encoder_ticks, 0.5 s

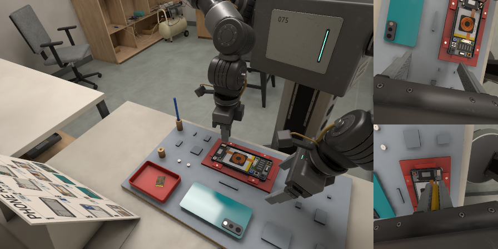R joints 122 -4 -122 99 -51 26 -101, 480 0 87, 0 0 -100, -91 -42 0, 13. L joints 119 42 -125 112 -40 17 -91, 526 198 101, 11 -45 -88, -96 -26 1, 94. Torso joints 632. Camera 849 308 552, -45 -61 -65, -74 66 -10
3433,2001,660,3172,1465,2347,894,13,3399,2531,629,3324,1591,2244,1015,94,632

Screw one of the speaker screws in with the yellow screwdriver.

3363,2031,766,3163,1330,2300,1677,0,3399,2531,628,3323,1592,2243,1015,94,632
